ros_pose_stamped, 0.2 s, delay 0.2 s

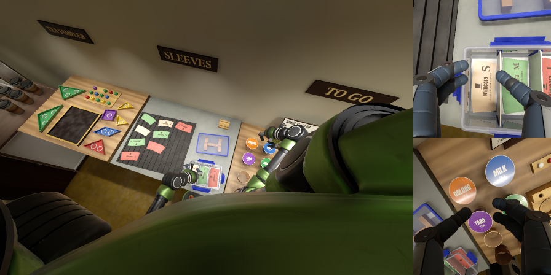R 311 -420 216, 8 -12 -99, -79 -61 1, 30, tips 0 -24 146, 12 23 147, -12 23 147. L 287 28 82, 50 -14 -85, -46 -88 -13, 40, tips 0 29 145, 12 -28 146, -12 -28 146. Base. Camera 89 -14 954, 40 -9 -91, -23 -97 0
right_pose: {position: {x: 0.3112, y: -0.4202, z: 0.2156}, orientation: {x: 0.894, y: -0.441, z: 0.065, w: 0.038}}
right_gripper: {position: 0.0302}
right_thumb: {thumb_x: 0.0000, thumb_y: -0.0244, thumb_z: 0.1457}
right_index: {index_x: 0.0115, index_y: 0.0230, index_z: 0.1469}
right_middle: {middle_x: -0.0115, middle_y: 0.0229, middle_z: 0.1466}
left_pose: {position: {x: 0.2872, y: 0.0277, z: 0.0821}, orientation: {x: 0.931, y: -0.244, z: 0.272, w: 0.002}}
left_gripper: {position: 0.0395}
left_thumb: {thumb_x: 0.0000, thumb_y: 0.0287, thumb_z: 0.1449}
left_index: {index_x: 0.0115, index_y: -0.0278, index_z: 0.1464}
left_middle: {middle_x: -0.0115, middle_y: -0.0282, middle_z: 0.1460}
base: {forward: 0.0000, left: 0.0000, turn_left: 0.000}

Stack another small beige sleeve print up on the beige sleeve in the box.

right_pose: {position: {x: 0.3111, y: -0.4200, z: 0.2157}, orientation: {x: 0.894, y: -0.441, z: 0.065, w: 0.038}}
right_gripper: {position: 0.0298}
right_thumb: {thumb_x: 0.0000, thumb_y: -0.0246, thumb_z: 0.1452}
right_index: {index_x: 0.0115, index_y: 0.0230, index_z: 0.1470}
right_middle: {middle_x: -0.0115, middle_y: 0.0228, middle_z: 0.1466}
left_pose: {position: {x: 0.2954, y: 0.0389, z: 0.1064}, orientation: {x: 0.836, y: -0.413, z: 0.357, w: -0.063}}
left_gripper: {position: 0.0328}
left_thumb: {thumb_x: 0.0000, thumb_y: 0.0247, thumb_z: 0.1449}
left_index: {index_x: 0.0115, index_y: -0.0238, index_z: 0.1464}
left_middle: {middle_x: -0.0115, middle_y: -0.0261, middle_z: 0.1470}
base: {forward: 0.0001, left: 0.0001, turn_left: 0.000}
